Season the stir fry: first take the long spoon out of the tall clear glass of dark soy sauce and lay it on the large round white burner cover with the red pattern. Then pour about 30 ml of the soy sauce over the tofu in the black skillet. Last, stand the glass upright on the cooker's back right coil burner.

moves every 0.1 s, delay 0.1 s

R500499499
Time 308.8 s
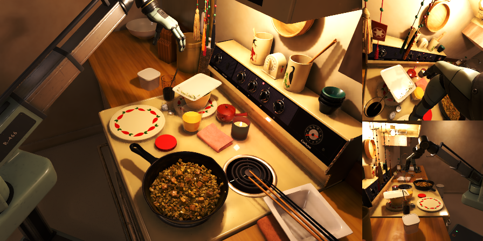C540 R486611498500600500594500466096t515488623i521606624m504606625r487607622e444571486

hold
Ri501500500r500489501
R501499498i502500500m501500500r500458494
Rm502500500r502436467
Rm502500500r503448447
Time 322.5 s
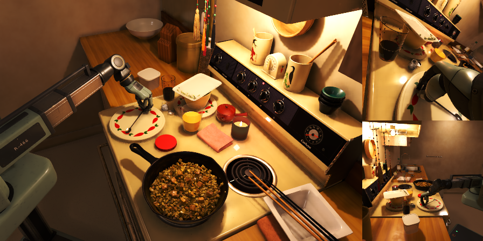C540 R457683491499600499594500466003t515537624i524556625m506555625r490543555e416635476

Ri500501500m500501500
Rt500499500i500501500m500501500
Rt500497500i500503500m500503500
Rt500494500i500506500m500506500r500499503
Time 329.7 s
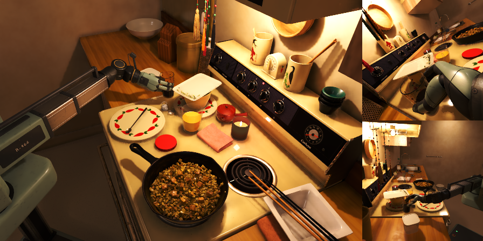C540 R481667520572547551558500418055t514507624i524577625m506577625r490540559e415647493

R490449493r500501498
R490451492
R490455492
R492464492r500501499
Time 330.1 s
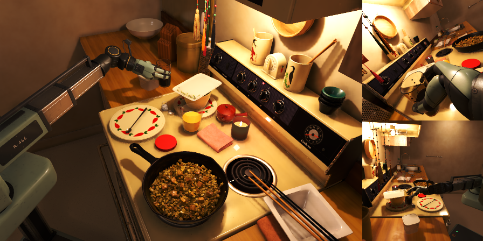C540 R478650518572547551558500419055t514507624i523578625m506577625r490542557e412632491

R494474494
R497485496
hold
R500497498
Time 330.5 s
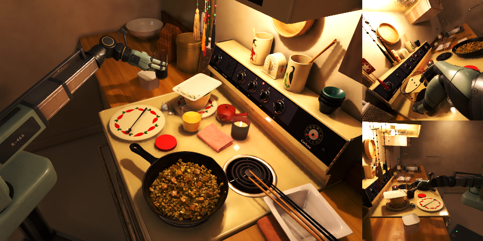C540 R475640516572547551558500419055t514507624i523578625m506577625r490543556e410624490

hold
hold
R502498493
R503499485
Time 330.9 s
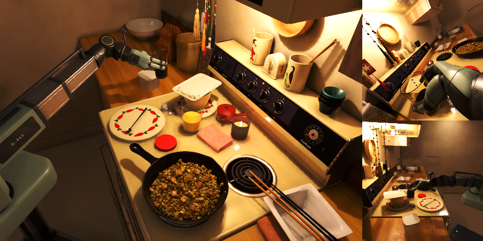C540 R475640516572547551558500418055t514507624i523578625m506577625r490543556e410623489

R505499471500501500500
R506499460
R508498448500502500500
R509498441500502500500
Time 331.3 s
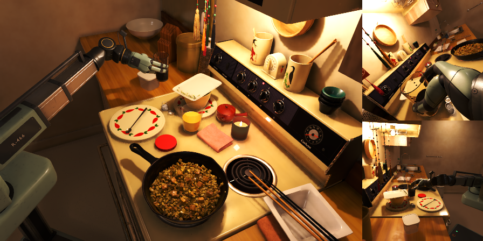C540 R477640508572547551557500418055t514507624i523578625m506577625r490543556e411624482

R510498436500503500500
R510498436
R510499436500502501500
R510499436500502501500
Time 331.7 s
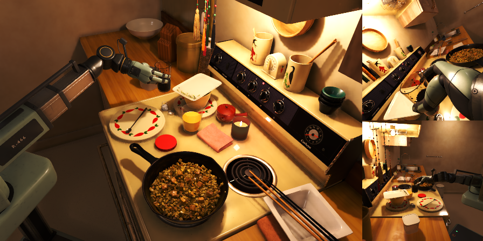C540 R480640486574547549555500417055t514507624i523578625m506577625r490543556e412624463

R510499436500503500500
R510499436500503500500
R510500437501502501500
R509501439502502502500
